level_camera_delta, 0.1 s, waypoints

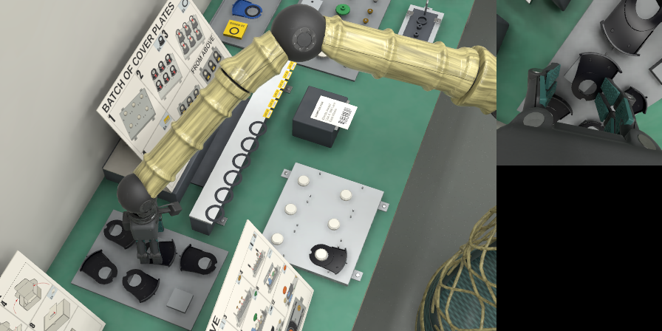R -296 1684 867, -1 100 -1, 2 -1 -100, 73. Base. Camera 1716, -3 84 54, 100 4 0

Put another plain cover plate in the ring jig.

R500480500500501500500
